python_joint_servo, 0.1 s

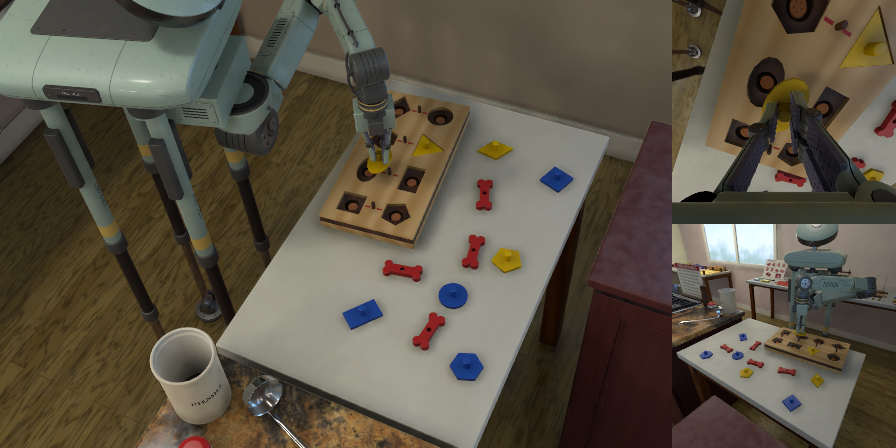R joints -79 110 62 135 -123 -94 11, 514 18 114, 1 0 -100, 96 28 1, 13. Torso joints 618. Base. Camera 849 -1255 1501, -22 59 -78, 97 22 -10
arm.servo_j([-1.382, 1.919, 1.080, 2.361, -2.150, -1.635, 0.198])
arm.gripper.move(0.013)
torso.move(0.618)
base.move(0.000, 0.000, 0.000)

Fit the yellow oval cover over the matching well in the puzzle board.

arm.servo_j([-1.452, 1.906, 1.051, 2.432, -2.176, -1.628, 0.125])
arm.gripper.move(0.008)
